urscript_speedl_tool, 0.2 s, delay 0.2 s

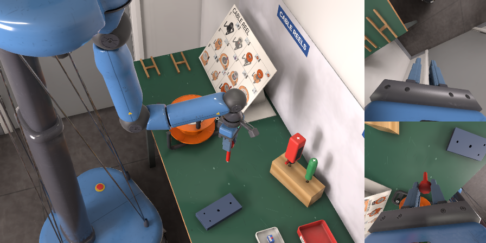R 167 1340 1023, 0 100 0, -51 0 -86, 30. L -329 1289 1652, 5 99 14, -94 0 35, 24. Base. Camera 1496, 0 77 64, 100 0 0

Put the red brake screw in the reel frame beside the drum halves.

speedl(in_tool([-0.062, -0.230, -0.023, 0.02, 0.00, -1.26]), a=5) # right
rq_move(255) # right
speedl(in_tool([0.000, 0.000, 0.000, 0.00, 0.00, 0.00]), a=5) # left
rq_move(190) # left
set_base([0.000, 0.000, 0.00])
